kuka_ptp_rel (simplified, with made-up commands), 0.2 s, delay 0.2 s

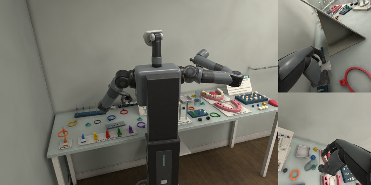R joints -41 76 47 140 65 -75 49, 420 -431 1182, 0 1 -100, 95 -32 0, 17, tips 17 23 124, 26 69 125, 6 44 75, -13 40 67. L joints 15 33 -16 97 66 -75 -48, 542 198 903, 0 -4 -100, -35 94 -3, 11, tips 18 -27 108, 26 -65 109, 6 -44 66, -13 -41 58. Torso joints 768. Base. Camera -1190 234 1754, 91 -8 -40, -11 -99 -4

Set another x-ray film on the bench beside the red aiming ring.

R: GRIP(16.4)
L: PTP_REL {A1 -8.86, A2 0.25, A3 0.48, A4 9.42, A5 -3.18, A6 0.57, A7 1.73}
L: GRIP(0.0)
